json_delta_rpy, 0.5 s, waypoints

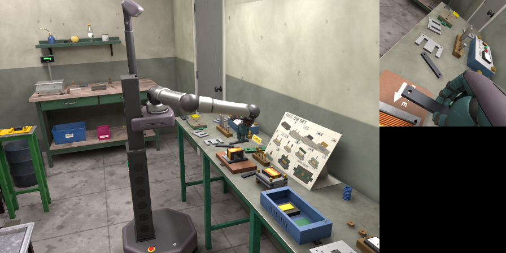R 510 -242 959, -4 0 -100, 6 100 0, 15, tips 15 29 124, 21 59 126, 4 60 125, -13 60 122, -28 56 109. Base. Camera -168 -1754 1625, 22 92 -33, 97 -25 -4

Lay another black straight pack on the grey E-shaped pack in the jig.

{"arm": {"position": {"x": -17.9, "y": -17.1, "z": -49.0}, "rotation": {"roll": 0.0, "pitch": 0.0, "yaw": 5.8}, "grip": 0.00, "thumb": {"thumb_x": 1.4, "thumb_y": 20.4, "thumb_z": -6.5}, "index": {"index_x": -0.9, "index_y": -13.7, "index_z": -5.1}, "middle": {"middle_x": 0.0, "middle_y": -4.4, "middle_z": -2.1}, "ring": {"ring_x": 0.1, "ring_y": -2.6, "ring_z": -0.9}, "little": {"little_x": 0.1, "little_y": 0.0, "little_z": 0.0}}}
